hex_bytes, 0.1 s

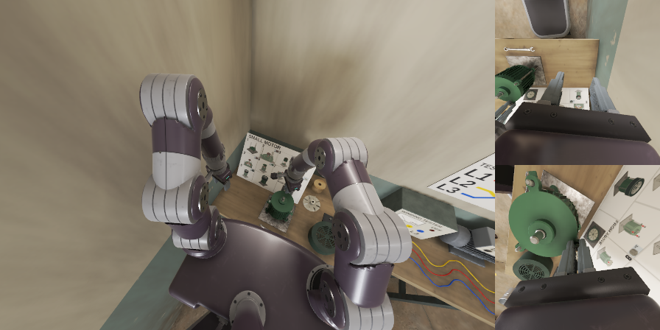R 204 760 369, 0 100 0, -17 0 99, 10. L -112 650 345, 0 100 0, -78 0 62, 50. Base. Camera 948, 0 83 56, 100 0 0

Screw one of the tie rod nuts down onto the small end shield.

800800800802801AC9E8C80080080080080080076B800800800
